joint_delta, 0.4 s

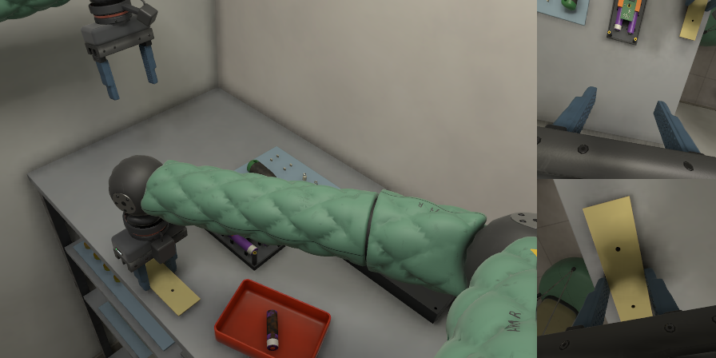R joints 66 28 -93 102 65 -81 22, 683 3 18, 0 0 -100, 81 -59 0, 46. L joints 76 26 -76 70 87 -91 -83, 945 110 228, -12 -17 -98, -81 58 0, 74. Torso joints 843. Base. Camera 208 -237 698, 74 8 -67, 14 -99 4

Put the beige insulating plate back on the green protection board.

R537519521481545485451495 B500500500
